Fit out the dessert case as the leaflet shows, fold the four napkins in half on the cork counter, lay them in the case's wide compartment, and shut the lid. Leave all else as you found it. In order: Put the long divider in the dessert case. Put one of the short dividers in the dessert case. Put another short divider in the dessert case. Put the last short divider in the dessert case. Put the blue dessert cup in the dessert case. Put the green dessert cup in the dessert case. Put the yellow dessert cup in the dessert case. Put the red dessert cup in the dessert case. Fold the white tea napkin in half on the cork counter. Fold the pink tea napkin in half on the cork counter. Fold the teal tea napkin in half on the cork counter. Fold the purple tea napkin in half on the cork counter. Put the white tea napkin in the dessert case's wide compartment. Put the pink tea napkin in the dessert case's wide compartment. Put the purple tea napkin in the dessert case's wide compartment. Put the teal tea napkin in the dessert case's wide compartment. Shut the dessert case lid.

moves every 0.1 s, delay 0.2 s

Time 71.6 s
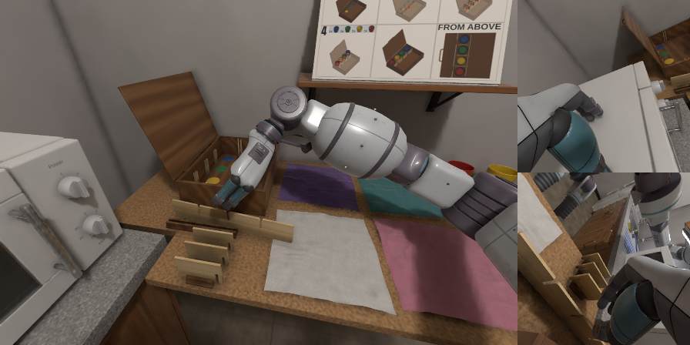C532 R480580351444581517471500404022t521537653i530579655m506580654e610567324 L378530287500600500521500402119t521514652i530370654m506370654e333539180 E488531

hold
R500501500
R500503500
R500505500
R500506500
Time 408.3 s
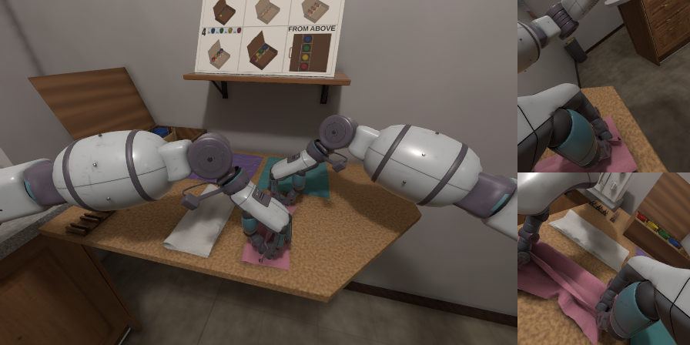C532 R518601372500600502403500523000t522552651i530569654m506566653e624563291 L503602328500600502403500523000t521450652i530432655m506435654e370557310 E510532

L500501500
L500501500
hold
L500501500
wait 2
R500502501
Rt500504499i500493498m500501500 Lt501493498i500508497m500501499
Rt499498501i500498499m500503501 Lt501500500i500501499m500497500
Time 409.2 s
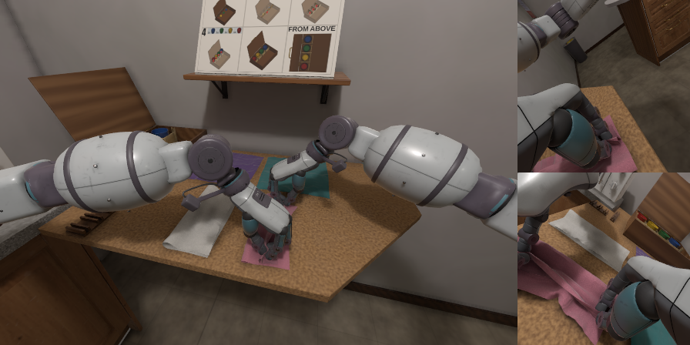C532 R518602372500600502403500523000t522552651i530569654m506566653e624563291 L503602328501600502403500523000t521450652i530432655m506435654e370557310 E510532

Rt499493502i500501500m500505502 Lt500505501i500497500m500495501
Rt499493502i499502500m500505502 Lt500506501m500495501
Rt500493501m500503501 Li500496500
R500501500t500497500i500502500 Li500496500m500498500
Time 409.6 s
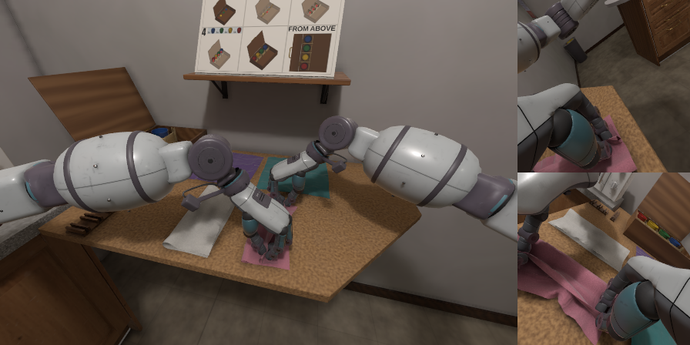C532 R518602372500600502403500523000t522550652i530569654m506568654e624563291 L503602328501600502403500523000t521451652i530432654m506432654e370557310 E510532

Rt500497500i500503500m500503500 L500501500t501503500i500493500m500496500
R500502500 Lt501503500m500497500
Rm500503500 L500501500t501504500i500495501
Rt500499500i500502500m500503500 Lt500504500i500496501m500498500
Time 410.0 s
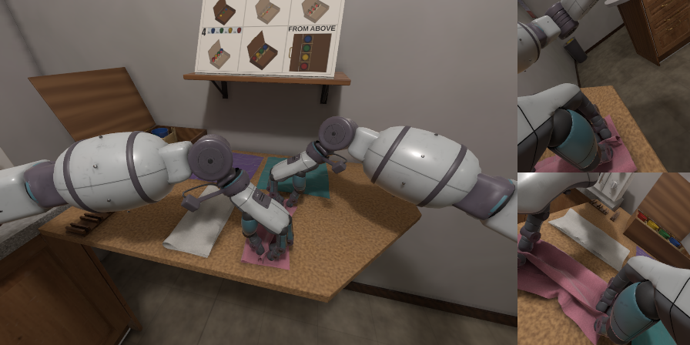C532 R518602372500600502403500523008t521543653i530572654m506572654e624563291 L503603328500600502403500523009t521456653i530426654m506427654e370557310 E510532

Rt500496500i500505500m500505500 L500502500t500506501i500494501m500497500
Ri500505501
R500502500t500496500i500505501m500504501 Lt500505501
Rt501495500i501505501m500504501 L500502501t500505500i500495501m500498500
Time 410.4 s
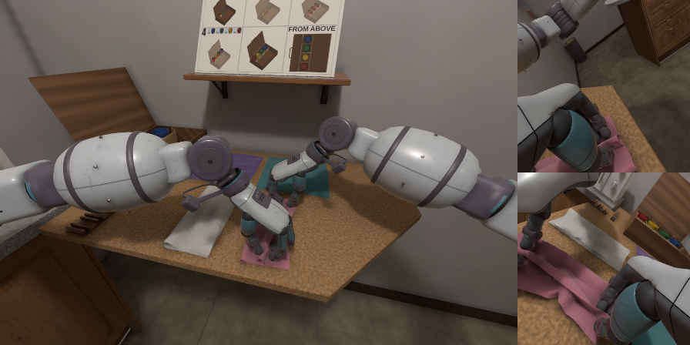C532 R518603372500600502403500523014t521542653i530575654m506576654e624563291 L503603328501600502403500523016t521460653i530423654m506424655e370557310 E510532

Ri501506501m500504501 L500501501t501507500i500493500m500496500
Rt500498500 Lt501507500m500497500
Ri500505500 L500502500
Rt500498500i500507500m500504500 Lt500505500i501496501m500497500
